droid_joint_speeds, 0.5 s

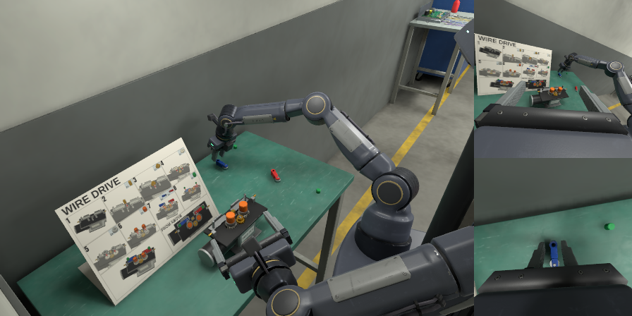R joints 18 57 25 50 127 -61 33, 706 -340 864, 31 -13 -94, -38 -92 0, 32. L joints 28 -18 -6 121 64 72 84, 371 235 1144, 65 -73 -21, -68 -69 26, 110. Torso joints 449. Base. Camera 196 664 1664, 32 -75 -59, -93 -38 -2

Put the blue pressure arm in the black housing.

[0.02, 0.03, -0.01, 0.04, -0.02, 0.06, 0.03, 0.93, 0.00, 0.00, 0.00, 0.00, 0.00, 0.00, 0.00, 0.00, 0.000, 0.000, 0.000, 0.000]
